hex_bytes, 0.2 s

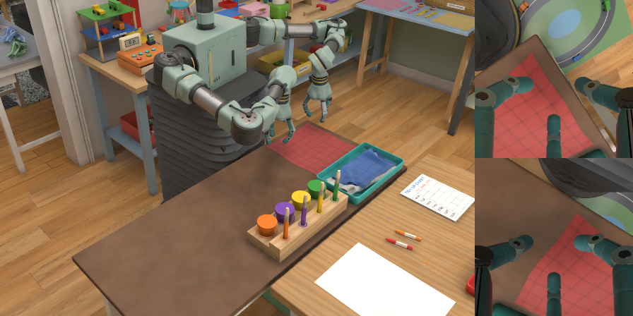R 133 943 1432, -7 99 -7, 72 10 69, 55, tips 0 -36 147, 31 18 147, -31 18 147. L 318 945 1603, 8 99 7, 74 -10 67, 56, tips 0 36 147, 31 -18 147, -31 -18 147. Base. Camera 1009, -1 59 81, 100 1 0

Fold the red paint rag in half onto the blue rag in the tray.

80C7FF8067F47FD8149C580080080080080080080080080081380380F8127FA7E19B0800800800800800800800800800800800800
